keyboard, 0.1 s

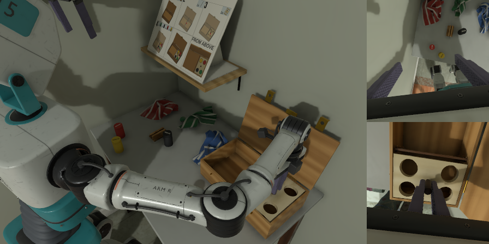R 266 696 474, 0 100 0, 81 0 58, 15. L -388 290 878, 10 98 14, 82 0 -57, 128. Base. Camera 818, -4 64 77, 100 5 0

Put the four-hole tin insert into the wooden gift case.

R> x15
